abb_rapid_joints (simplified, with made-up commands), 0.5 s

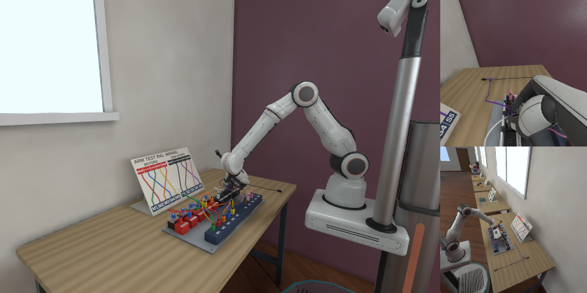R joints -28 31 111 143 -75 29, 621 55 94, 56 -19 -81, -31 -95 0, 0, tips 20 54 175, 22 84 178, 9 64 88, -14 62 79, -31 59 72. Torso joints 520. Base. Camera 69 1027 533, 52 -83 -19, -85 -53 2
MoveAbsJ [-27.9,31.1,111.0,143.4,-75.2,29.1], v10, fine, tool0;
g_MoveTo 0.0;
Set_thumb [20.1,54.4,175.5];
Set_index [22.3,83.6,177.7];
Set_middle [8.9,64.3,88.2];
Set_ring [-14.4,61.5,79.1];
Set_little [-31.2,59.4,72.1];
Set_torso [520.4];
Set_base [0.0,0.0,0.0];

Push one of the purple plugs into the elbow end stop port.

MoveAbsJ [-28.6,32.1,111.3,141.7,-74.6,32.3], v20, fine, tool0;
Set_thumb [22.0,62.5,173.0];
Set_index [23.5,74.2,174.8];
Set_middle [8.7,64.3,88.1];
Set_ring [-14.9,61.4,79.1];
Set_little [-30.2,58.6,72.5];
Set_base [0.0,-0.1,0.0];
